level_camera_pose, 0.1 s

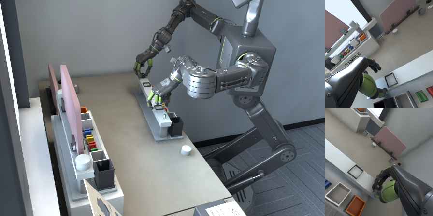R -26 753 1518, 0 100 0, -92 0 -39, 20, tips 15 30 124, 24 63 125, 5 65 125, -10 40 61, -21 40 55. L 60 739 1202, 1 100 0, 93 -1 37, 58, tips 15 -10 125, 23 -83 126, 6 -83 126, -10 -40 66, -22 -39 59. Base. Camera 879, 5 53 85, 99 -10 0
R494688629500600500408500461020t500500500i500500500m500500500r500500500l500500500 L515685550501600500593499537058t500500500i500500500m500500500r500500500l500500500 B500500500

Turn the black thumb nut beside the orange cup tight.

R493688629500600500403500475005t503528489i497486495m500484494r500500498l500500499 Li500499500
